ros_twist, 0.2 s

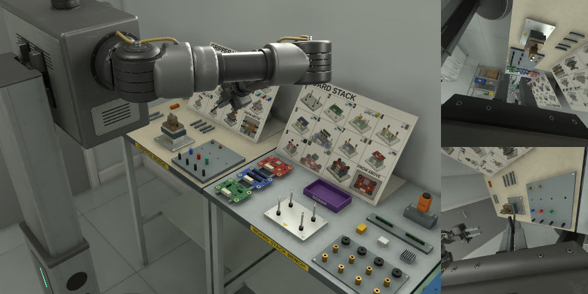R 499 -19 1103, -1 71 -70, 0 -70 -71, 4. L 399 308 1107, 0 -71 -71, 100 0 -1, 22. Base. Camera -352 -1001 1774, 55 64 -54, 75 -66 -1

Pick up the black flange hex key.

right_twist: {linear: {x: -0.003, y: 0.006, z: 0.004}, angular: {x: 0.00, y: 0.00, z: 0.00}}
right_gripper: {position: 0.000}
left_twist: {linear: {x: -0.005, y: 0.005, z: 0.000}, angular: {x: 0.00, y: 0.00, z: 0.00}}
left_gripper: {position: 0.022}
cmd_vel: {linear: {x: 0.000, y: 0.000}, angular: {z: 0.48}}
